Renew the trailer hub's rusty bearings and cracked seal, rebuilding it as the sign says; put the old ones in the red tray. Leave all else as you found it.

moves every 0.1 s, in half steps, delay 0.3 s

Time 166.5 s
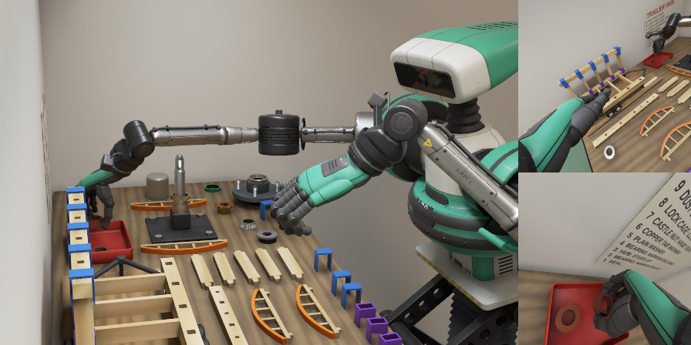C518 R412654633500600500405500530037t515522624i521574625m504573626r488568622l472570609e511609667 L523604517499597526600500504000t564404580i523420605m505416611r487422606l469431591e612609484

R500542497
R499520499
hold
hold
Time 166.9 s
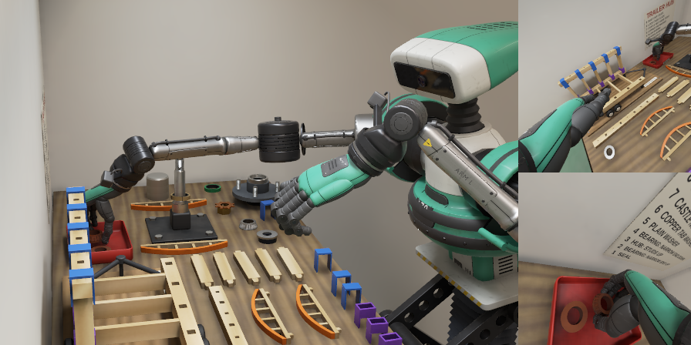C518 R412663633500600500405500530037t515522624i521574625m504573626r488568622l472570609e511613666 L523604517499597526600500504000t564404580i523420605m505416611r487422606l469431591e612609484

hold
Rt501512498i500492499m500496499
Rt500504500i500497500m500499500
Rt500499500i500501500m500501500r500501500l500501500
Rt500499500i500501500m500502500r500502500l500502500
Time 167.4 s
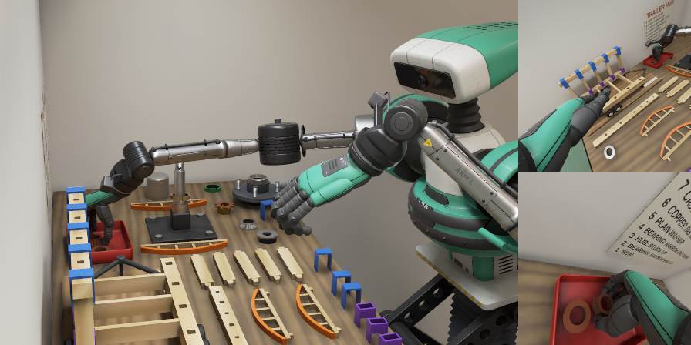C518 R411665633500600500405500530037t515522624i521574625m504573626r488568622l472570609e511614665 L523604517499597526600500504000t564404580i523420605m505416611r487422606l469431591e612609484

Rt500498500i500502500m500502500r500503500l500503500
Rt500498500i500502500m500503500r500503500l500503500
Rt500493500i500506500m500505500r500508500l500508500
Rt500493500i500506500m500506500r500511500l501509500
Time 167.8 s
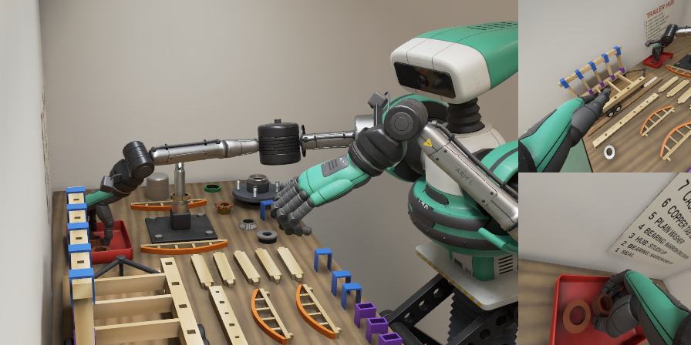C518 R411665633500600500405500530040t515520625i521576625m504575626r488569622l472572609e511614665 L523604517499597526600500504000t564404580i523420605m505416611r487422606l469431591e612609484

Ri500503500
Rl500505500
hold
hold
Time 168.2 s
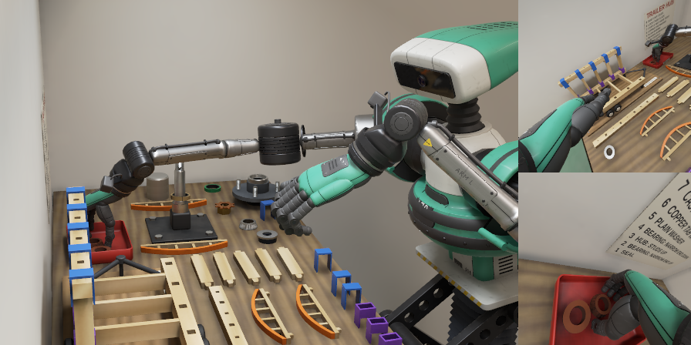C518 R411665633500600500405500530052t515514625i521582625m504580626r488579622l472581609e511614665 L523604517499597526600500504000t564404580i523420605m505416611r487422606l469431591e612609484

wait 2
R501496501
R501482501
R500464500
R501448499
R501440499
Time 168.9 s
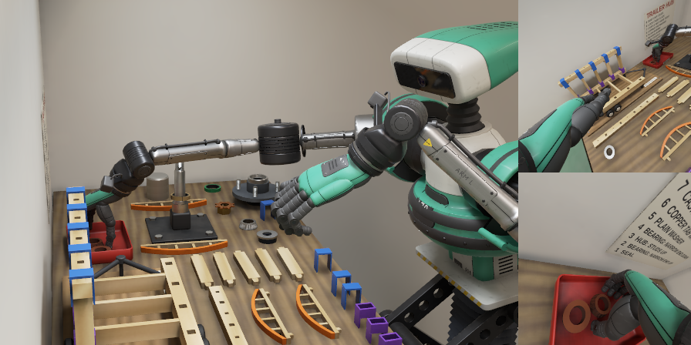C518 R412664633500600500405500530054t515512625i521581625m504582626r488582622l472584609e511614666 L523604517499597526600500504000t564404580i523420605m505416611r487422606l469431591e612609484

R501446501
R501460501
R501478501
hold
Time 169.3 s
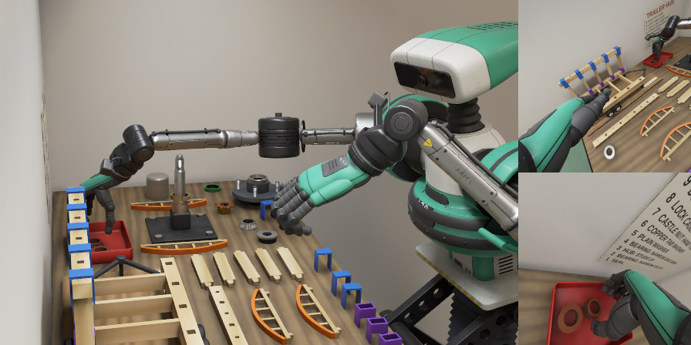C518 R411654633500600500405500530054t515512625i521581625m504582626r488582622l472584609e511610666 L523604517499597526600500504000t564404580i523420605m505416611r487422606l469431591e612609484

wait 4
Rt500497500i499504501m500495498r500499500
Rt500490501i497512501m501481488r500485495l501493500
Rt500482500i495519500m502468471r501465478l504472493
Rt500480498i495519497m502469458r502463458l507457473
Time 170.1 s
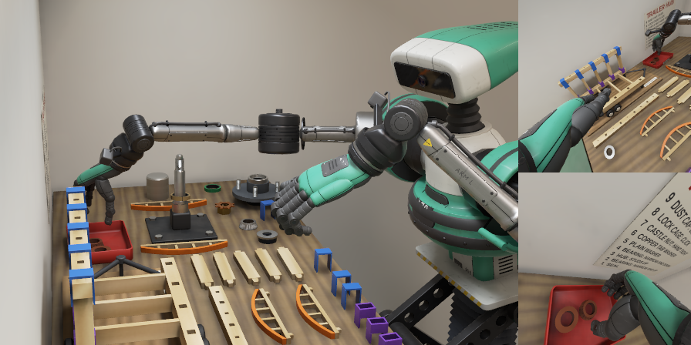C518 R412650633500600500405500530054t515512625i521581625m504582626r488582622l472584609e511608666 L523604517499597526600500504000t564404580i523420605m505416611r487422606l469431591e612609484

Rt501486497m503484465r503476452l505465457
R500500500m501494482r501494470l503484460
Rm500498493r500499487l501497479
Rm500499495r500500496l501500495
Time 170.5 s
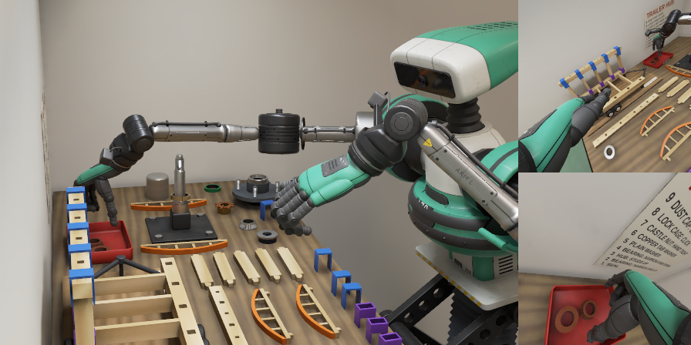C518 R412650633500600500405500530064t515495625i517600625m505549597r489548599l476555601e511608666 L523604517499597526600500504000t564404580i523420605m505416611r487422606l469431591e612609484

Rl501500498
Rr500500498
Rl500500498
hold
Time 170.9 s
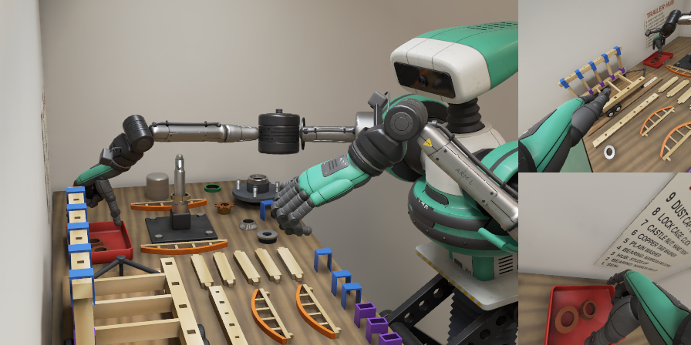C518 R411650633500600500405500530071t515488623i515605624m506543578r490541568l479538563e511608666 L523604517499597526600500504000t564404580i523420605m505416611r487422606l469431591e612609484

Rt500504501i500496501l500501498
R512492514493494499500t500513502i500487502
R529482530483486500500t500517502i500483502e512504597
R548472557479480502500t500514501i500486501
R563466568476476502500t500511500i500489500
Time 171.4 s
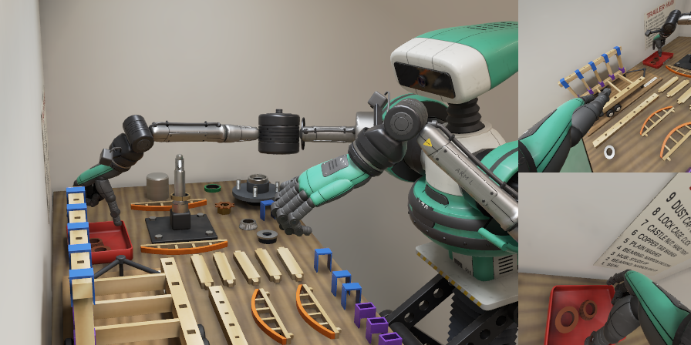C518 R412650633500600500405500530068t515490623i515603624m506544574r490540566l479539560e511608666 L523604517499597526600500504000t564404580i523420605m505416611r487422606l469431591e612609484

R568462573476476502500t500502500i500497500
R568460573475476501500t500501500i500501500
R568462573476476499500i500501500
R568462573476476499500t500507500i500493500m500500499r500500499
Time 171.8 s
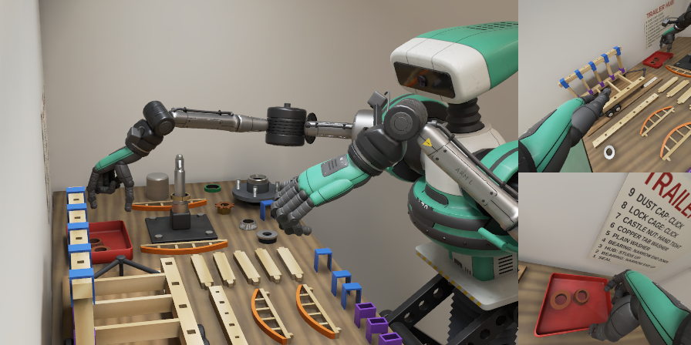C518 R421645643499599486401502517041t516508625i515585626m506544574r490540566l479539560e516610688 L523604517499597526600500504000t564404580i523420605m505416611r487422606l469431591e612609484

R568462573477476501500t500513499i501486499m500500497r500500497l500500497
R568462573476476502500t500498500i500501500m500500499r500500499l500500499
R568462570475476501500t499499500i499503500m500500501r500500501l500500501
R567462569475476501500t499496500i499506500
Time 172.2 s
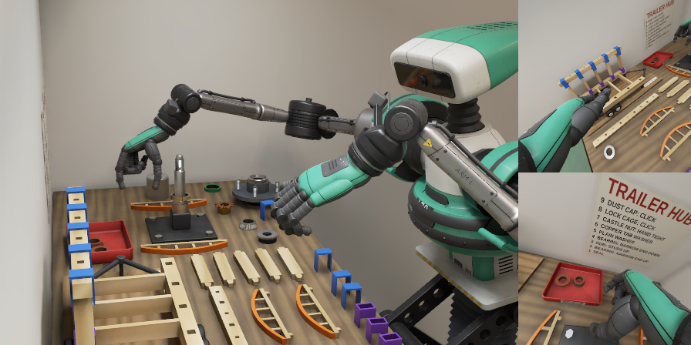C518 R434637656502595470400503500037t516510625i515582626m506544574r490540565l479539559e529611710 L523604517499597526600500504000t564404580i523420605m505416611r487422606l469431591e612609484

R559468559476476499500t500494500
R545474548477476501500
R526484530483482500500
hold
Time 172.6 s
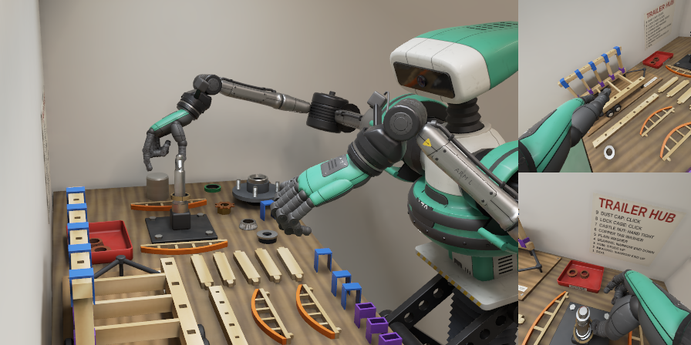C518 R447630670507589456401500484036t514512625i515582626m506544574r490540566l479539560e544609723 L523604517499597526600500504000t564404580i523420605m505416611r487422606l469431591e612609484

hold
R500500500
hold
hold
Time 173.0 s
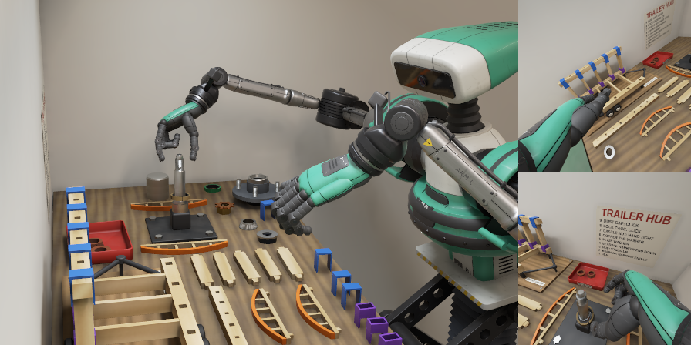C518 R452627675511585448403498475038t515510625i515583625m506544574r490540566l479539560e550607727 L523604517499597526600500504000t564404580i523420605m505416611r487422606l469431591e612609484

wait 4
R501500499
hold
hold
R503516489499500501500
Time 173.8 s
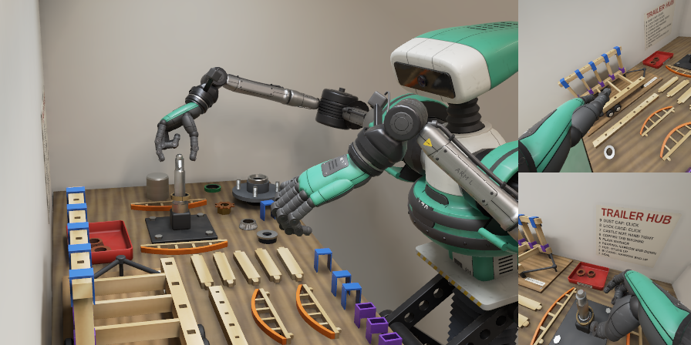C518 R452627675512585448403498475038t515510625i515583625m506544574r490540566l479539560e550607727 L523604517499597526600500504000t564404580i523420605m505416611r487422606l469431591e612609484

R506534476
R508550466499498501500
R508552463499498504500
R508558466
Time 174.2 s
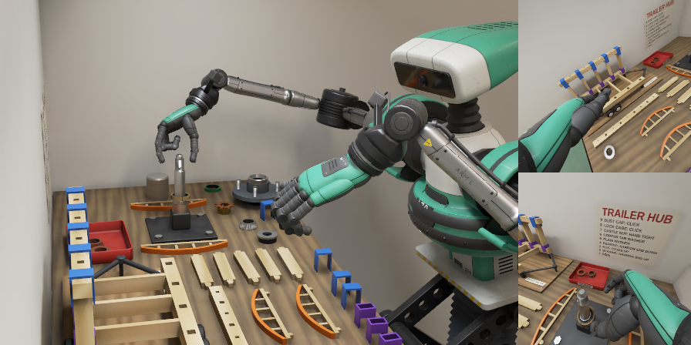C518 R452628674511585448403498475038t515510625i515583625m506544574r490540566l479539560e550607727 L523604517499597526600500504000t564404580i523420605m505416611r487422606l469431591e612609484

R508560472
R505554480
R502544486
R501526493
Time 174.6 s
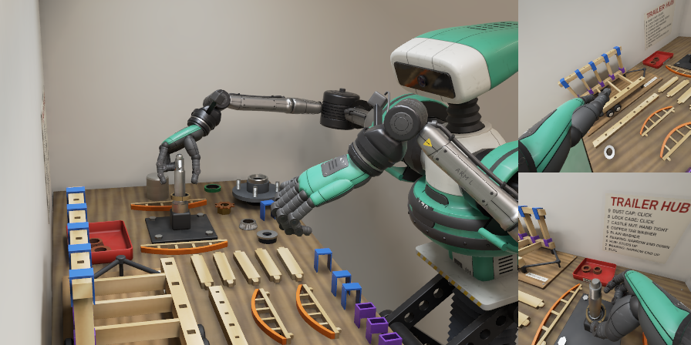C518 R454639667510585448403496474038t515510625i515583625m506544574r490540566l479539560e552608728 L523604517499597526600500504000t564404580i523420605m505416611r487422606l469431591e612609484

hold
hold
hold
Rt500505500i500495500
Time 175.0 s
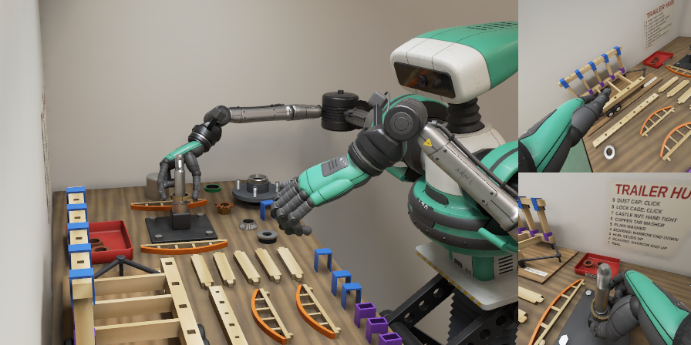C518 R455648664510584447403495474038t515510625i515583625m506544574r490540566l479539560e552609728 L523604517499597526600500504000t564404580i523420605m505416611r487422606l469431591e612609484

hold
Rt500505500i500495500
Rt500504500i500495500
Rt500504500i500495500
Rt500499500i500495500
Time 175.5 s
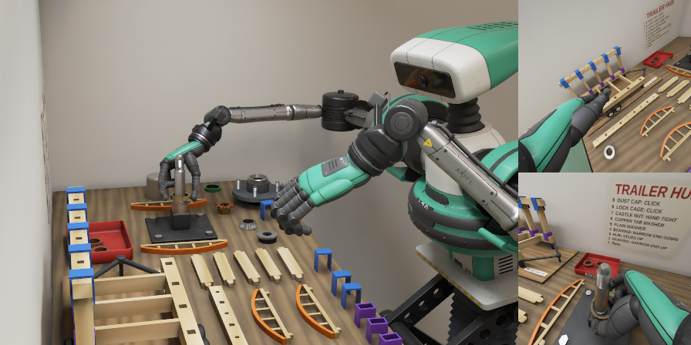C518 R455648664510585447403495474032t515514625i515579625m506544574r490540566l479539560e552609728 L523604517499597526600500504000t564404580i523420605m505416611r487422606l469431591e612609484

Ri500495500
R500500500i500495500
Rt500502500i500499500
Rt501511499i501491498m500500499r500500499l500500499
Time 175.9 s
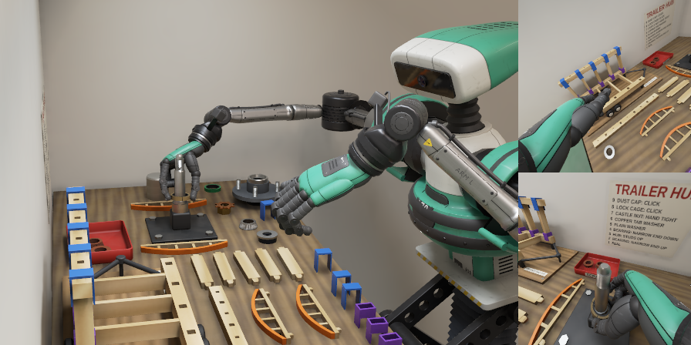C518 R455648664510585447403495474028t515516625i515574625m506544574r490540566l479539560e552609728 L523604517499597526600500504000t564404580i523420605m505416611r487422606l469431591e612609484

Rt501519497i502483496m500500497r500500497l501500497
Rt502524494i503477493
Rm500500497r500500497
Rt502524495i504476493m500500497r500500497l501500498
Rm500500497l500500498
Rt501524495m500500497r500500497l500500498
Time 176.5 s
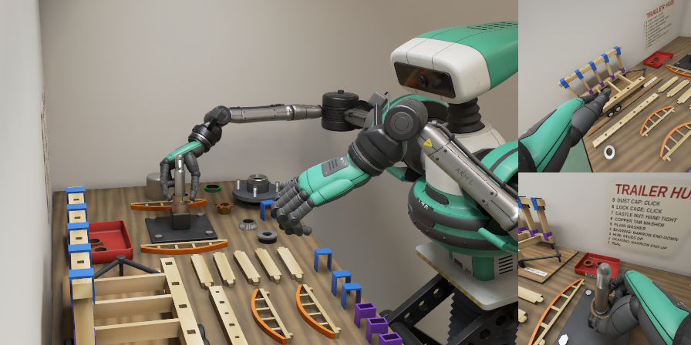C518 R455648664510585447403495474024t515518624i515571625m506544571r490540563l479539557e552609728 L523604517499597526600500504000t564404580i523420605m505416611r487422606l469431591e612609484

Rm500500497l500500498
R501496499m500500497r500501497l500501498
R501486499
R500476500501500499500t502523495m500500497r500501498l500501498
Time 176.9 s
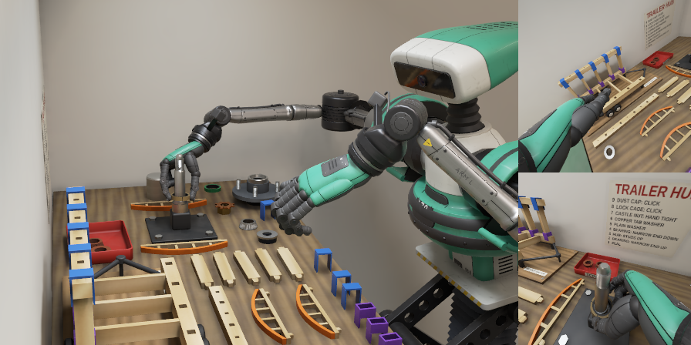C518 R455648664510585447403496474024t515518624i516571625m507544567r490540560l479539555e552609728 L523604517499597526600500504000t564404580i523420605m505416611r487422606l469431591e612609484

R500466500500500497500
R500470500
R501482499500500497500t504524495m500501499r500501499l500501499
hold
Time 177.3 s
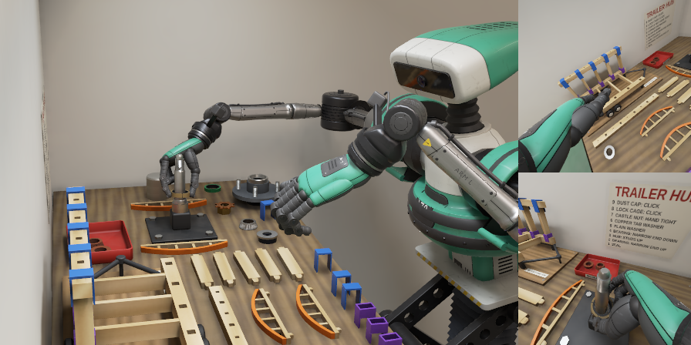C518 R454645664511585448403496474024t514518624i517571626m507544564r490541557l478541552e552609728 L523604517499597526600500504000t564404580i523420605m505416611r487422606l469431591e612609484

R500498500
Rr499501499
hold
Rt503522495i501479494
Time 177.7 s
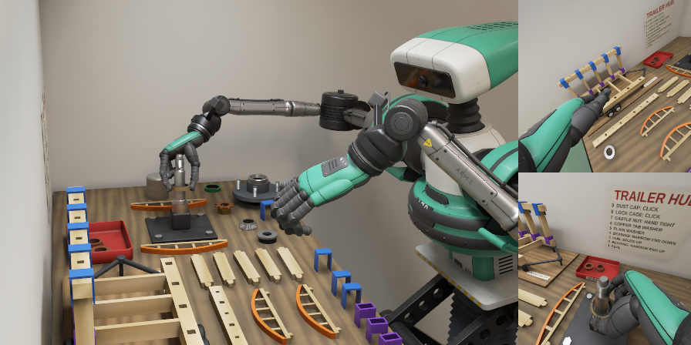C518 R455642664512584448403498474024t515518624i517571626m507545563r490542556l478541551e551609728 L523604517499597526600500504000t564404580i523420605m505416611r487422606l469431591e612609484

Rt503520496i501480495r500501500
R500486500t503519496i501481495
R500460500i502482495
R500436500t501518496
R501424499t500518497
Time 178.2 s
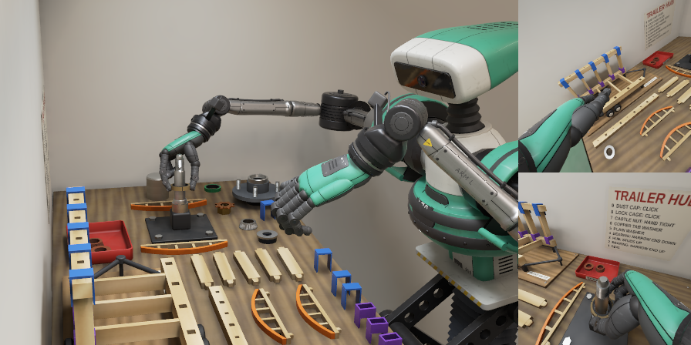C518 R455642664512584448403498474025t516518624i515571625m507545563r490543556l478542551e551609728 L523604517499597526600500504000t564404580i523420605m505416611r487422606l469431591e612609484

R503420500t500517497i503483496e490488496
R503420500
R491428489500502500500
R471448467503506500500
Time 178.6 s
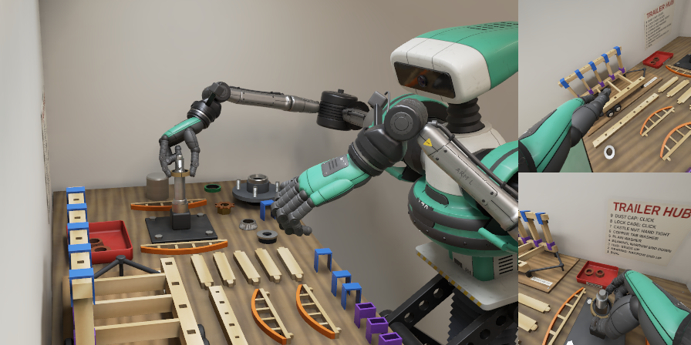C518 R454631663512584448403498474025t517518624i514570625m507545563r490543556l478542551e549608727 L523604517499597526600500504000t564404580i523420605m505416611r487422606l469431591e612609484

R451472445507512498500t500517497
R434496427510520498500
R430520420510524498500
R432542421511524500500
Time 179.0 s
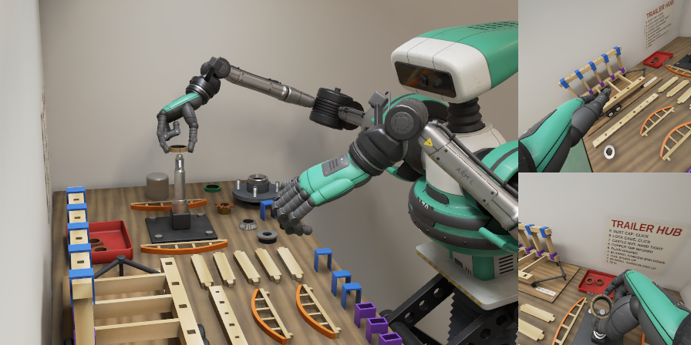C518 R452618661511585448403498476025t516517624i515570625m507545563r490543556l478542551e544607724 L523604517499597526600500504000t564404580i523420605m505416611r487422606l469431591e612609484

R439560428511524500500
R442572434511524500500e458508446
R445580436511524500500
R446582438511524500500
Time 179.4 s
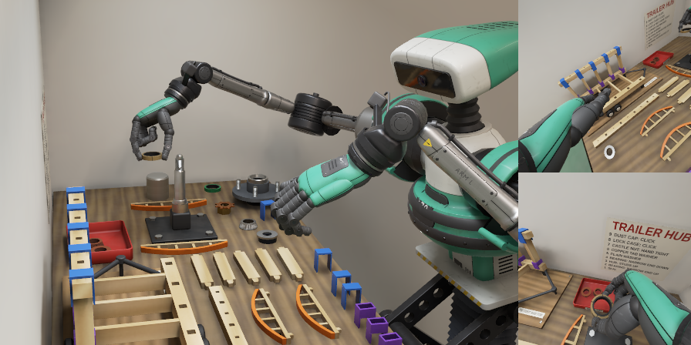C518 R439620646505588453401501490025t516518624i515570625m507545563r490543556l478542551e530608712 L523604517499597526600500504000t564404580i523420605m505416611r487422606l469431591e612609484

R448582439511524500500
R446582441510524501500
R452574446510524501500
R462560456511524500500
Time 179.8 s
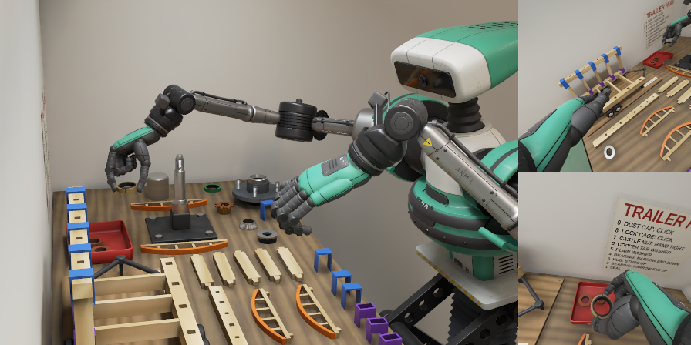C518 R428635634499592460400502506025t516518624i515570625m507545563r490543556l478542551e521611700 L523604517499597526600500504000t564404580i523420605m505416611r487422606l469431591e612609484

R477538472508520500500
R490518488506512500500
R499506499
hold
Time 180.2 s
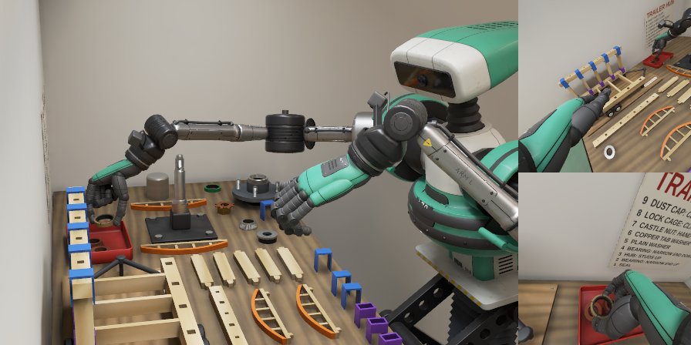C518 R418649623494594467402501521025t516518624i515570625m507545563r490543556l478542551e515614684 L523604517499597526600500504000t564404580i523420605m505416611r487422606l469431591e612609484

hold
R500500500
hold
hold
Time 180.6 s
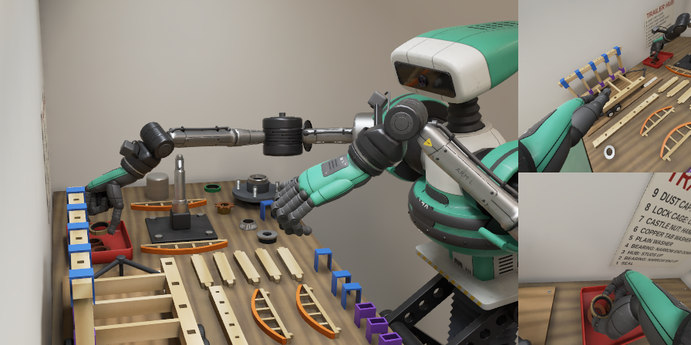C518 R417652621492595470404501527025t516518624i515570625m507545563r490543556l478542551e514614681 L523604517499597526600500504000t564404580i523420605m505416611r487422606l469431591e612609484

hold
R501520501
R501542501
R501556501e503516506
R500548500
R503528500
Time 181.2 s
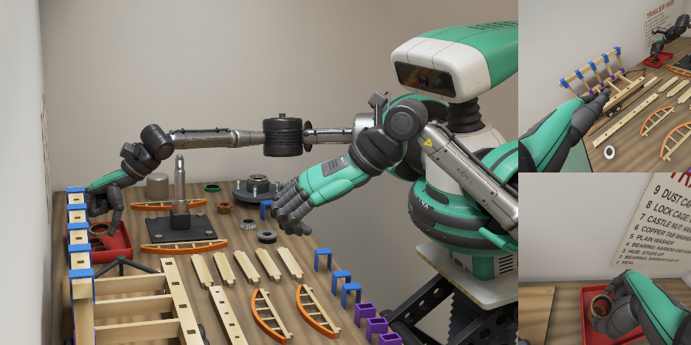C518 R417653621492595470404500526025t516518624i515570625m507545563r490543556l478542551e514614681 L523604517499597526600500504000t564404580i523420605m505416611r487422606l469431591e612609484

R501510499
hold
hold
hold
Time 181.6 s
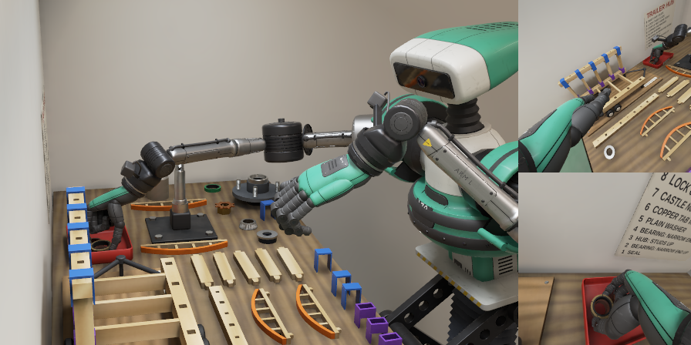C518 R417662621492595470404500526025t516518624i515570625m507545563r490543556l478542551e514617681 L523604517499597526600500504000t564404580i523420605m505416611r487422606l469431591e612609484

hold
hold
hold
Rt500509499i501492498
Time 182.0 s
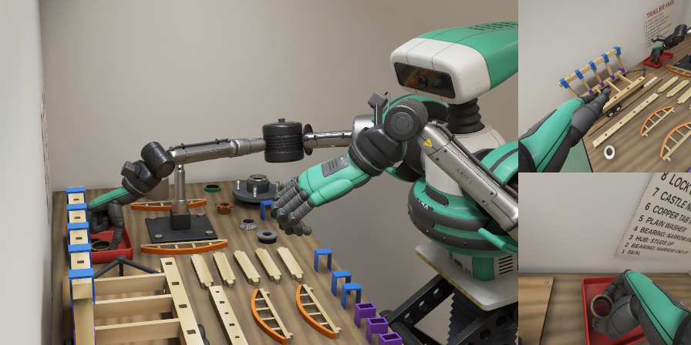C518 R417662621492595470404500526025t516518624i515570625m507545563r490543556l478542551e514617681 L523604517499597526600500504000t564404580i523420605m505416611r487422606l469431591e612609484

Rt501500500i500499500
Rt500499500i500501500
Rt500499500i500501500
Rt500498500i500502500
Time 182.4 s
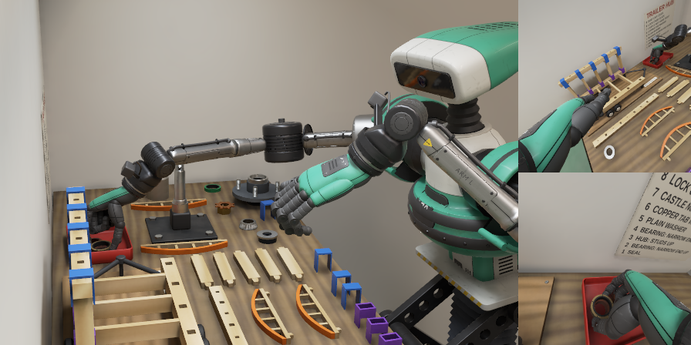C518 R417662621492595470404500526026t515517625i515571625m507545563r490543556l478542551e514617681 L523604517499597526600500504000t564404580i523420605m505416611r487422606l469431591e612609484

Rt500498500i500503500
Rt499493500i500510500m500499504r500498503l501498502
Rt499496500i500508500m500499506r500497504l501498503
Rt500498500m500500506r500498507l501498506
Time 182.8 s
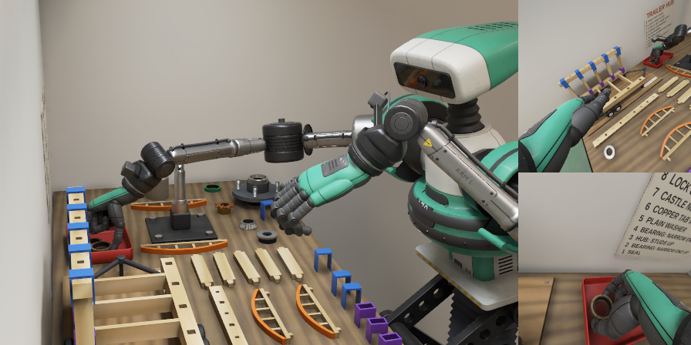C518 R417662621492595470404501526029t516515625i515573626m507545563r490543556l478542551e514617681 L523604517499597526600500504000t564404580i523420605m505416611r487422606l469431591e612609484

Rt500501500m500500506
Rm500500506r500500504l500499503
Rr500500502l500500502
R501484501r500500502l500500502
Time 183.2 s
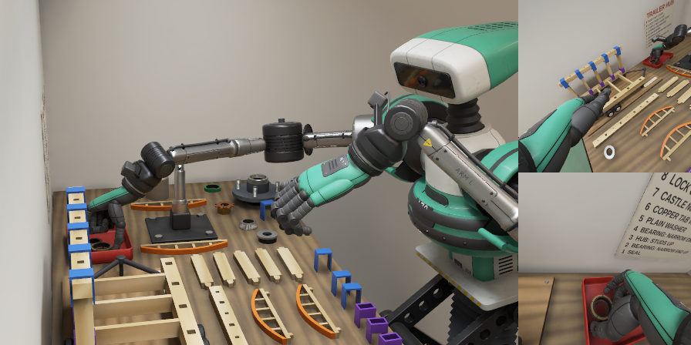C518 R417662621492595470404501526037t515511625i515581626m507544569r490540562l479539556e514617681 L523604517499597526600500504000t564404580i523420605m505416611r487422606l469431591e612609484

R501460501r500500502
R509440503
R520436505500498500500
R543440513501492501500
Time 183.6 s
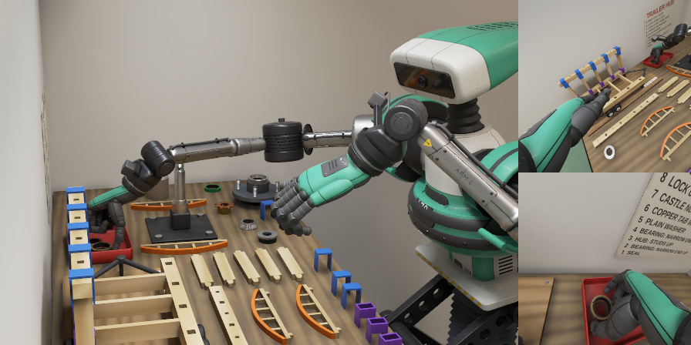C518 R417661622492595470404500526036t515511625i515582626m507544574r490540565l478539559e514617681 L523604517499597526600500504000t564404580i523420605m505416611r487422606l469431591e612609484

R570444522501484501500
R591448529501478501500e538484591
R603450531501476499500e546482591
R605450531501476499500e550482584
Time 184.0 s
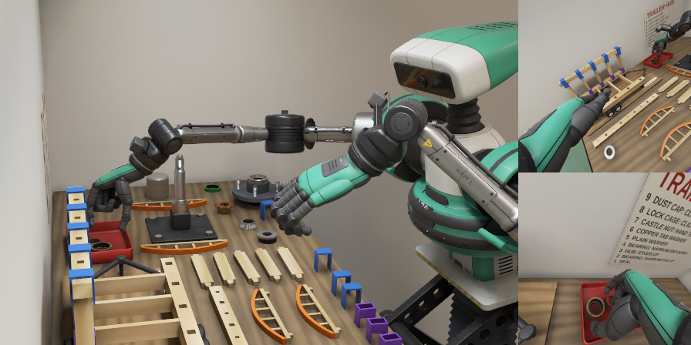C518 R421650622492595470403500525036t515511625i515582626m507544574r490540566l478539559e515613686 L523604517499597526600500504000t564404580i523420605m505416611r487422606l469431591e612609484

R605450531501476499500
R605452531501476499500
R605452531503474497500
R605452531503474497500
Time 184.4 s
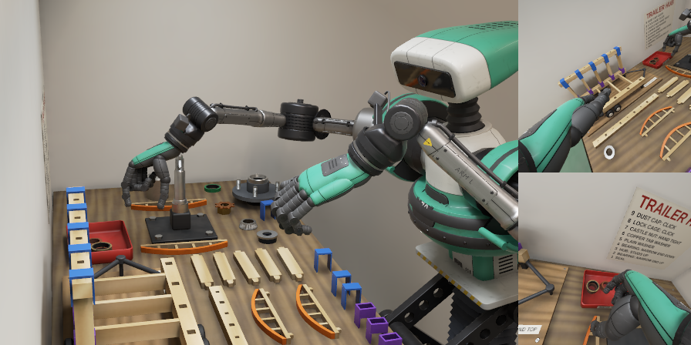C518 R443638629496595470400498508036t515511625i515582626m507544574r490540566l478539559e524610704 L523604517499597526600500504000t564404580i523420605m505416611r487422606l469431591e612609484

R605450531501474499500
R605450531501476499500
R604450530501476499500
R604450530501476499500
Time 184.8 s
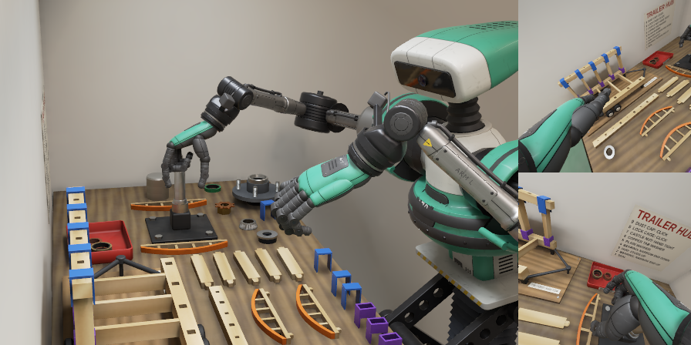C518 R463628636501596471400499492036t515511625i515582626m507544574r490540566l478539559e535608717 L523604517499597526600500504000t564404580i523420605m505416611r487422606l469431591e612609484

R604450530501474499500
R605450531501474499500
R605450531501474499500
R604450533501476499500e569496524
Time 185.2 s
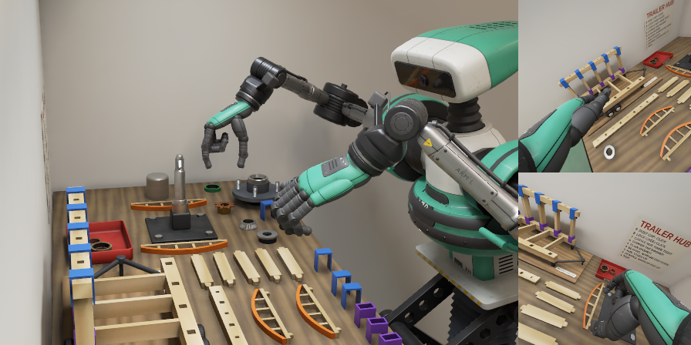C518 R484618642505596472403498476036t515511625i515582626m507544574r490540566l478539559e549604727 L523604517499597526600500504000t564404580i523420605m505416611r487422606l469431591e612609484

R603450531501476499500e563504518
R593456527501474499500
R574464521501474499500
R548476513501480499500
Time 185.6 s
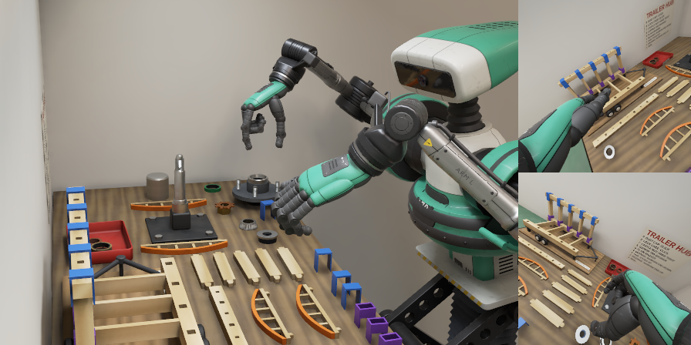C518 R505609648509596475408499461036t515511625i515582626m507544574r490540566l478539559e564602733 L523604517499597526600500504000t564404580i523420605m505416611r487422606l469431591e612609484

R523486505
R506496503500496497500
hold
hold
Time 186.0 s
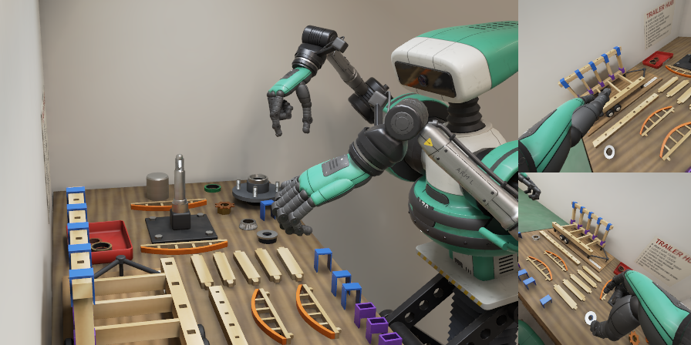C518 R517603652512597478414499448036t515511625i515582626m507544574r490540566l478539559e573603735 L523604517499597526600500504000t564404580i523420605m505416611r487422606l469431591e612609484

hold
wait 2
R500500503497500500500e518490501
Re528482502
Re530474501
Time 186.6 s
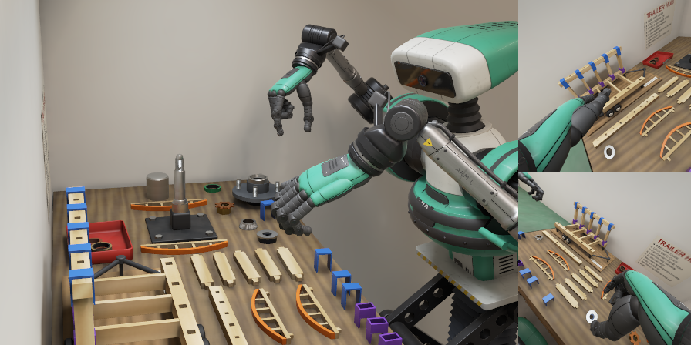C518 R518602652514597478415500447036t515511625i515582626m507544574r490540566l478539559e573603735 L523604517499597526600500504000t564404580i523420605m505416611r487422606l469431591e612609484

R500498500e524470498
R499498499503500500500e525466499
R500498497e521468498
R501498496e514474497
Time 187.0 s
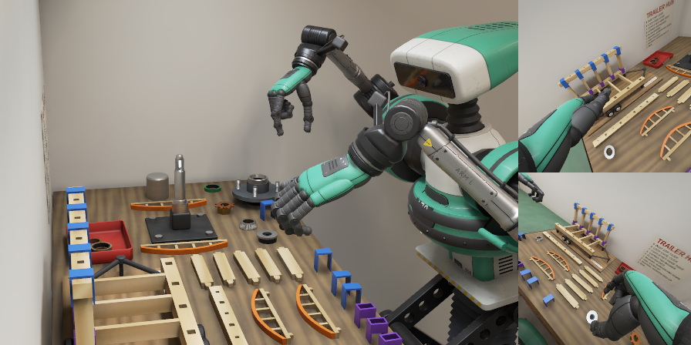C518 R518602653514596477415499447036t515511625i515582626m507544574r490540566l478539559e577600735 L523604517499597526600500504000t564404580i523420605m505416611r487422606l469431591e612609484

Re510486498
hold
R500502500
hold
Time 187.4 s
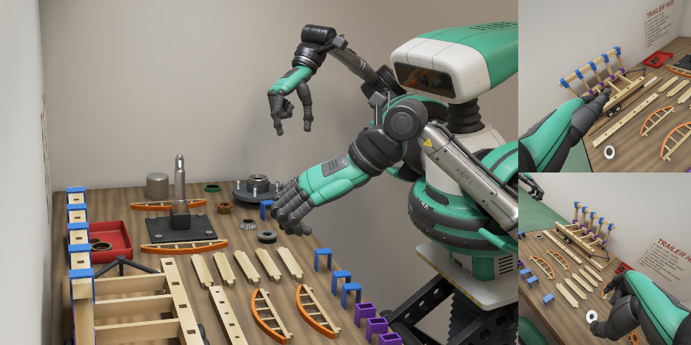C518 R518602652514596478415500447036t515511625i515582626m507544574r490540566l478539559e581594735 L523604517499597526600500504000t564404580i523420605m505416611r487422606l469431591e612609484

hold
hold
B498498494
B494492480
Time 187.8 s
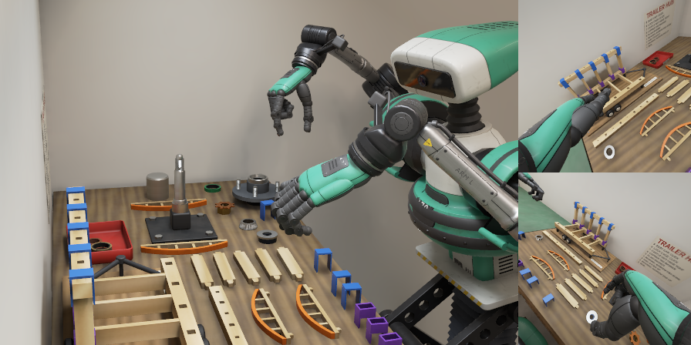C518 R518602652514596478415500447036t515511625i515582626m507544574r490540566l478539559e581594735 L523604517499597526600500504000t564404580i523420605m505416611r487422606l469431591e612609484

B487484462
B481477446
B477472435
B476470429
